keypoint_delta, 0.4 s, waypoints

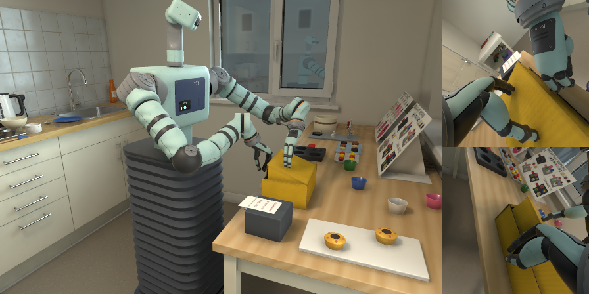R 150 426 1111, -9 100 -2, 98 9 18, 3, tips 12 32 104, 18 47 105, 3 48 106. L 247 382 1073, 1 100 0, 36 0 93, 81, tips 14 7 102, 17 -89 104, 3 -90 105. Base. Camera 515, -1 29 96, 100 2 0

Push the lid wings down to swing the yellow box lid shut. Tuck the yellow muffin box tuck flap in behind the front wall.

R488499505502501502494500500t500500500i500501500m500500500 L500501500499500495502500503t503499500i502502501m500501500 B500500499
